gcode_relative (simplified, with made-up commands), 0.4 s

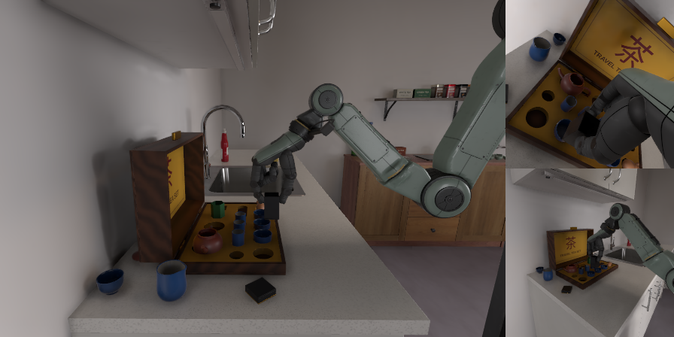R 599 -33 136, -1 1 -100, 100 -4 -1, 18, tips 20 31 148, 20 81 150, 8 54 75, -14 51 67. Base. Camera 628 582 354, 3 -97 -23, -100 -3 0

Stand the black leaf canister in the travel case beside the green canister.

G91 G1 X56.9 Y-70.9 Z1.3 A0.3 B-0.2 C1.0 S2.6
